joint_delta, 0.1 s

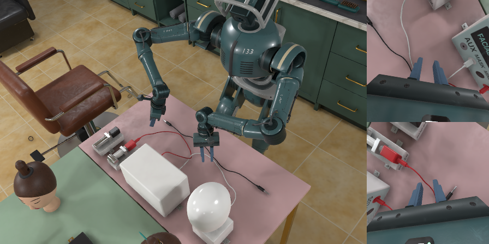R joints 89 46 -111 110 -118 78 -64, 464 -247 104, 24 -25 -94, -71 -70 1, 27. L joints 80 25 -100 105 -123 93 -53, 458 111 107, 31 28 -91, 68 -73 0, 27. Torso joints 360. Base. Camera 1087 741 1372, -42 -51 -75, -69 72 -10

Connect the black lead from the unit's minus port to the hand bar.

R488490509518511546611500 L491565502542508528570500 B500500500
